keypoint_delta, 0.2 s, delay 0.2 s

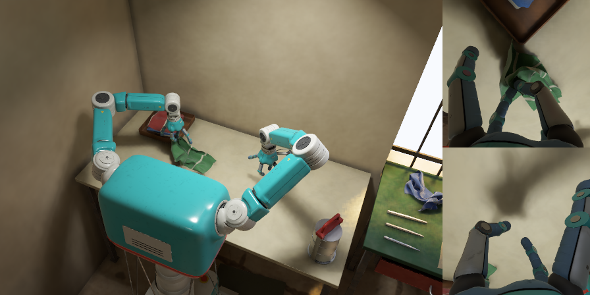R 194 1331 1185, 0 100 -1, -71 -1 -70, 27, tips 0 -21 123, 97 0 108, 0 20 123, -96 0 109. L -212 1353 1410, 0 100 0, 38 -1 93, 0, tips 0 4 122, 76 0 121, 0 -7 122, -75 0 122. Base. Camera 1460, 0 71 71, 100 0 0

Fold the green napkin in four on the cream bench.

R500500500503500503497500497t500500500i500500500m500500500r500500500 L480508505499499500500499500t500480485i500500500m500530476r499500500 B500500500
